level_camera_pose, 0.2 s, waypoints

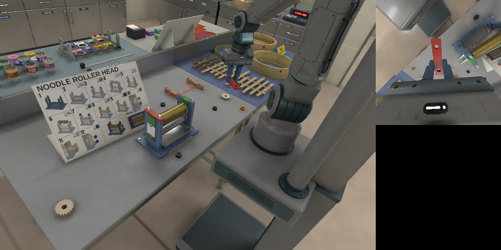R 230 419 833, 1 100 1, -97 1 -24, 21. Base. Camera 717, 8 63 77, 99 -12 0
R558605458501600501403501476021 B500500500

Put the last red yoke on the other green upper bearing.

R547604448500600500407500462000
